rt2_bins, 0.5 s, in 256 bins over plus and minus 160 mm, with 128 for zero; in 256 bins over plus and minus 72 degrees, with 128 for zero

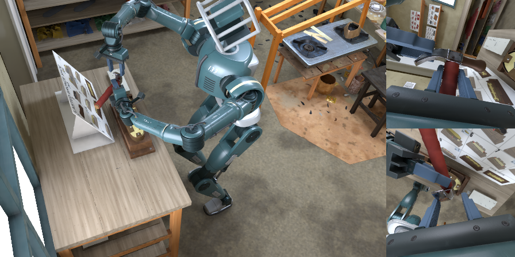R 487 -128 317, -1 4 -100, 64 -77 -3, 46. L 510 -99 266, -1 -100 -7, -4 7 -100, 30. Base. Camera 763 1140 1476, -30 -57 -77, -91 40 7

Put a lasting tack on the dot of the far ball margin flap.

0 127 129 121 125 126 130 148 128 128 128 128 128 128 255 128 128 128
